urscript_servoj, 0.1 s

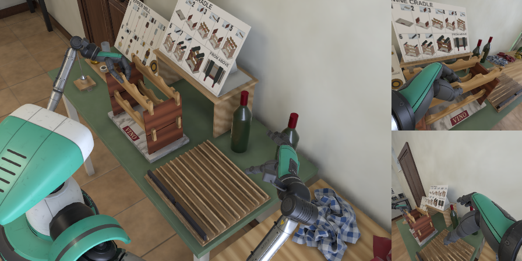R joints 68 56 -9 82 -65 79 -166, 511 -293 1315, -1 85 -53, 88 26 40, 96, tips 15 -12 123, 21 106 124, 4 106 125, -13 107 122, -28 104 102. L joints 39 53 19 82 93 -97 6, 489 421 1129, -2 -69 -72, -98 14 -12, 7, tips 15 -35 125, 21 -58 126, 4 -56 125, -12 -53 121, -28 -53 109. Torso joints 262. Base. Camera -35 -736 2087, 42 56 -71, 79 -61 0
servoj([1.1791, 0.9727, -0.1609, 1.4306, -1.1368, 1.3866, -2.8887]) # right
rq_move(0) # right
set_thumb([0.015, -0.012, 0.123]) # right
set_index([0.021, 0.106, 0.124]) # right
set_middle([0.004, 0.106, 0.125]) # right
set_ring([-0.013, 0.107, 0.122]) # right
set_little([-0.028, 0.104, 0.102]) # right
servoj([0.6760, 0.9179, 0.3281, 1.4288, 1.6149, -1.6892, 0.0981]) # left
rq_move(236) # left
set_thumb([0.015, -0.035, 0.125]) # left
set_index([0.021, -0.058, 0.126]) # left
set_middle([0.004, -0.056, 0.125]) # left
set_ring([-0.012, -0.053, 0.121]) # left
set_little([-0.028, -0.053, 0.109]) # left
set_torso([0.262])
set_base([0.000, 0.000, 0.0000])

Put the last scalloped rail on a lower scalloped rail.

servoj([0.6664, 0.9135, 0.3324, 1.4288, 1.6131, -1.6855, 0.0911]) # left
rq_move(255) # left
set_thumb([0.015, -0.053, 0.118]) # left
set_index([0.020, -0.047, 0.121]) # left
set_middle([0.004, -0.052, 0.123]) # left
set_ring([-0.012, -0.051, 0.120]) # left
set_little([-0.028, -0.054, 0.109]) # left
set_base([0.000, 0.000, -0.0001])
